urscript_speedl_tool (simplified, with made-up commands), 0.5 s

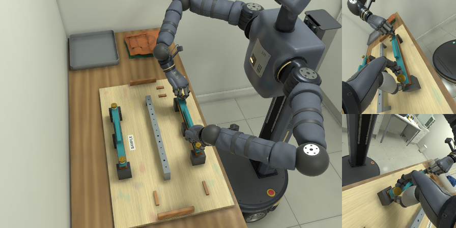R 56 1024 1038, 0 100 0, 73 0 -68, 23, tips 15 30 124, 24 68 125, 6 68 125, -10 41 66, -21 39 59. L 125 1024 750, 0 100 0, 36 0 -93, 22, tips 15 -27 125, 24 -65 126, 6 -65 125, -10 -40 66, -22 -39 59. Base. Camera 1143, 1 75 67, 100 -1 0

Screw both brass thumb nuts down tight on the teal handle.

right: speedl(in_tool([0.001, 0.001, 0.000, 0.00, 0.00, 0.08]), a=5)
right: rq_move(243)
right: set_thumb([0.002, 0.025, -0.008])
right: set_index([-0.002, -0.012, -0.003])
right: set_middle([0.000, -0.015, -0.005])
right: set_ring([0.000, 0.000, -0.004])
right: set_little([0.000, 0.000, -0.004])
left: speedl(in_tool([0.000, 0.000, -0.001, 0.00, 0.00, 0.00]), a=5)
left: rq_move(243)
left: set_thumb([0.002, -0.021, -0.005])
left: set_index([-0.002, 0.011, -0.004])
left: set_middle([0.000, 0.007, -0.004])
left: set_ring([0.000, 0.000, -0.009])
left: set_little([0.002, -0.002, -0.008])
set_base([0.000, 0.000, 0.000])
